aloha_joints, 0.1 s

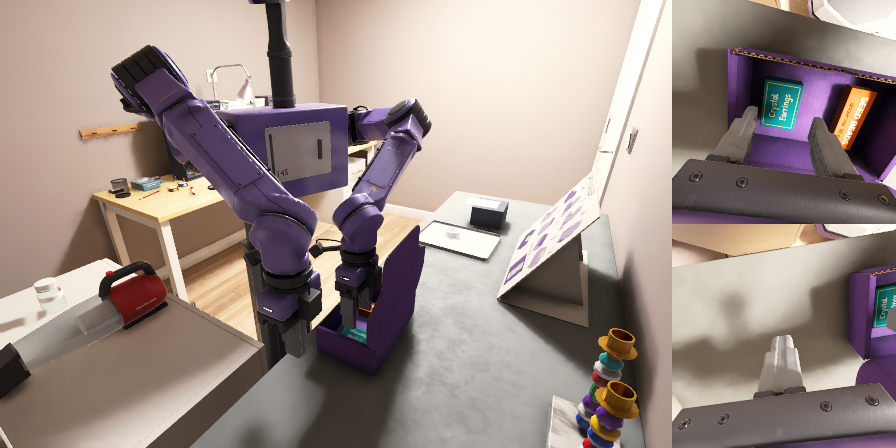R joints 130 23 20 86 -20 -63 13, 565 -269 139, -1 1 -100, -40 92 1, 0. L joints 103 -8 57 68 -42 -74 111, 502 -94 83, 2 -2 -100, -40 92 -2, 58. Torso joints 812. Base. Camera 945 -444 535, -76 51 -41, 57 82 -2
[1.796, -0.145, 0.995, 1.185, -0.741, -1.296, 1.930, 0.62, 2.265, 0.405, 0.342, 1.501, -0.357, -1.099, 0.232, 0.00, 0.812, 0.000, 0.000, 0.000]

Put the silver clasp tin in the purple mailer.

[1.936, 0.023, 1.004, 1.525, -0.793, -1.235, 1.923, 0.62, 2.267, 0.404, 0.341, 1.503, -0.358, -1.097, 0.234, 0.00, 0.812, 0.000, 0.000, 0.000]
